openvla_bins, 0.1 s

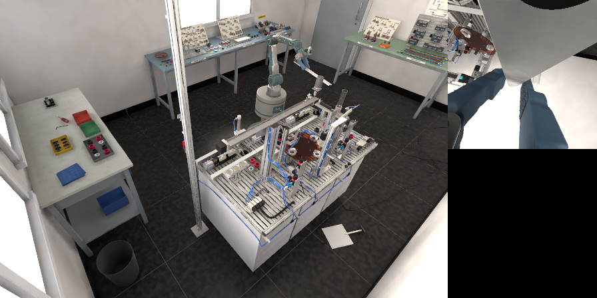R 756 -732 2241, 37 92 -12, 89 -31 34, 30. Base. Camera 2240, 0 -73 -68

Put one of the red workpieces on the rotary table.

128 128 128 128 128 128 35 133 104 132
